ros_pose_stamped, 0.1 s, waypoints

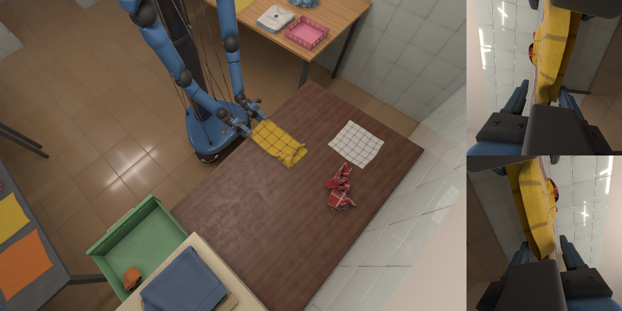R 534 -80 -6, 99 7 -9, 9 1 100, 62. L 531 57 -6, 100 -4 -9, -9 0 -100, 62. Base. Camera 1051 -565 1232, -36 24 -90, 69 72 -8
right_pose: {position: {x: 0.5339, y: -0.0797, z: -0.0059}, orientation: {x: 0.503, y: 0.539, z: 0.493, w: 0.462}}
right_gripper: {position: 0.0616}
left_pose: {position: {x: 0.5305, y: 0.0574, z: -0.0063}, orientation: {x: -0.514, y: 0.530, z: -0.488, w: 0.467}}
left_gripper: {position: 0.0617}
base: {forward: 0.0000, left: 0.0000, turn_left: 0.000}

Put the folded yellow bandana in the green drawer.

right_pose: {position: {x: 0.5312, y: -0.0787, z: -0.0020}, orientation: {x: 0.507, y: 0.542, z: 0.489, w: 0.457}}
left_pose: {position: {x: 0.5286, y: 0.0575, z: -0.0020}, orientation: {x: -0.515, y: 0.532, z: -0.485, w: 0.465}}
base: {forward: 0.0000, left: 0.0000, turn_left: -0.001}
